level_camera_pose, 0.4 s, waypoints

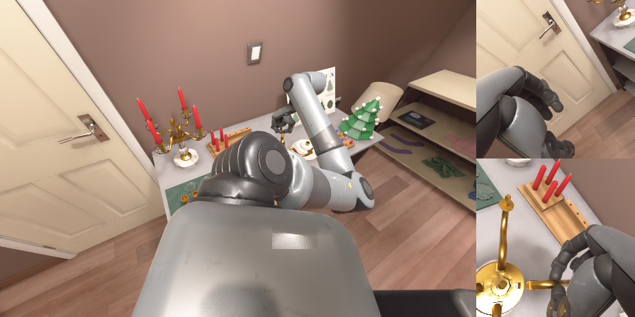R 193 457 528, 21 95 -24, -71 31 64, 0, tips 15 34 107, 24 51 109, 6 45 63, -14 43 56. L -467 278 -130, -2 100 1, 39 2 -92, 39, tips 17 -19 124, 26 -75 125, 6 -75 125, -13 -40 67. Base. Head -84 50. Camera 689, 0 77 64, 100 0 0
R548614382521595476429531564000t500500500i500500500m500500500r500500500 L383570217498600501539502408039t500500500i500500500m500500500r500500500 B500500500 E500500

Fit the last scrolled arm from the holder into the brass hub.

R548615382521595476428531562000t507520489i499482486r500499501 L383570217498600501539501408039
